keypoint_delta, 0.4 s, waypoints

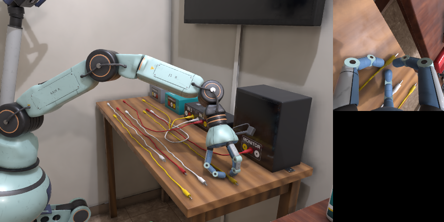R 187 425 689, 20 84 -51, -65 -28 -71, 22, tips 0 -19 133, 16 9 132, -16 9 133. Base. Camera 436, 0 31 95, 100 -1 0

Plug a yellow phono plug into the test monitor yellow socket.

R500504500503501502498498496t500500500i500500500m500500500
